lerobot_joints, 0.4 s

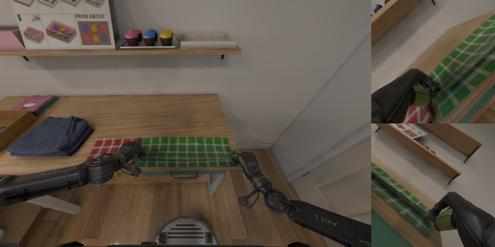R joints -5 68 -48 125 -68 -41 116, 400 -224 892, 68 20 -71, 68 20 71, 0, tips 17 41 124, 22 49 125, 7 47 125, -12 47 122, -27 49 109. L joints 52 71 -88 132 2 -52 81, 412 221 888, 25 -5 -97, -95 20 -26, 0, tips 16 -47 122, 27 -54 126, 4 -52 125, -12 -47 122, -27 -49 109. Torso joints 460. Base. Head 0 46. Camera 102 0 1431, 70 0 -72, 0 -100 0
{"right_j1.pos": -4.9, "right_j2.pos": 68.1, "right_j3.pos": -47.6, "right_j4.pos": 125.2, "right_j5.pos": -67.9, "right_j6.pos": -40.6, "right_j7.pos": 116.2, "right_grip.pos": 0, "right_thumb_x.pos": 16.8, "right_thumb_y.pos": 41.2, "right_thumb_z.pos": 124.4, "right_index_x.pos": 22.2, "right_index_y.pos": 49.3, "right_index_z.pos": 125.4, "right_middle_x.pos": 7.4, "right_middle_y.pos": 47.5, "right_middle_z.pos": 125.2, "right_ring_x.pos": -12.4, "right_ring_y.pos": 46.8, "right_ring_z.pos": 121.8, "right_little_x.pos": -27.1, "right_little_y.pos": 49.2, "right_little_z.pos": 109.2, "left_j1.pos": 51.9, "left_j2.pos": 70.8, "left_j3.pos": -88.5, "left_j4.pos": 132.0, "left_j5.pos": 2.5, "left_j6.pos": -52.4, "left_j7.pos": 80.9, "left_grip.pos": 0, "left_thumb_x.pos": 15.9, "left_thumb_y.pos": -46.8, "left_thumb_z.pos": 121.7, "left_index_x.pos": 27.0, "left_index_y.pos": -53.9, "left_index_z.pos": 125.8, "left_middle_x.pos": 3.8, "left_middle_y.pos": -52.2, "left_middle_z.pos": 124.7, "left_ring_x.pos": -12.4, "left_ring_y.pos": -47.2, "left_ring_z.pos": 121.8, "left_little_x.pos": -27.3, "left_little_y.pos": -49.4, "left_little_z.pos": 109.5, "t1.pos": 460.4, "forward.pos": 0.0, "left.pos": 0.0, "turn_left.pos": 0.0, "pan.pos": 0.1, "tilt.pos": 45.8}

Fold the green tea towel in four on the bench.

{"right_j1.pos": -6.1, "right_j2.pos": 68.3, "right_j3.pos": -47.6, "right_j4.pos": 124.9, "right_j5.pos": -70.4, "right_j6.pos": -41.4, "right_j7.pos": 118.0, "right_grip.pos": 0, "right_thumb_x.pos": 19.4, "right_thumb_y.pos": 74.5, "right_thumb_z.pos": 106.1, "right_index_x.pos": 18.5, "right_index_y.pos": 29.6, "right_index_z.pos": 115.7, "right_middle_x.pos": 5.5, "right_middle_y.pos": 38.5, "right_middle_z.pos": 120.5, "right_ring_x.pos": -12.3, "right_ring_y.pos": 47.4, "right_ring_z.pos": 121.8, "right_little_x.pos": -27.0, "right_little_y.pos": 49.2, "right_little_z.pos": 109.2, "left_j1.pos": 49.2, "left_j2.pos": 71.7, "left_j3.pos": -88.6, "left_j4.pos": 133.3, "left_j5.pos": -2.7, "left_j6.pos": -52.5, "left_j7.pos": 83.8, "left_grip.pos": 0, "left_thumb_x.pos": 19.1, "left_thumb_y.pos": -71.2, "left_thumb_z.pos": 107.9, "left_index_x.pos": 19.5, "left_index_y.pos": -36.0, "left_index_z.pos": 117.7, "left_middle_x.pos": 4.9, "left_middle_y.pos": -44.9, "left_middle_z.pos": 120.6, "left_ring_x.pos": -12.4, "left_ring_y.pos": -47.1, "left_ring_z.pos": 121.8, "left_little_x.pos": -27.3, "left_little_y.pos": -49.4, "left_little_z.pos": 109.5, "t1.pos": 460.4, "forward.pos": -0.2, "left.pos": 0.0, "turn_left.pos": 0.0, "pan.pos": 0.1, "tilt.pos": 45.8}
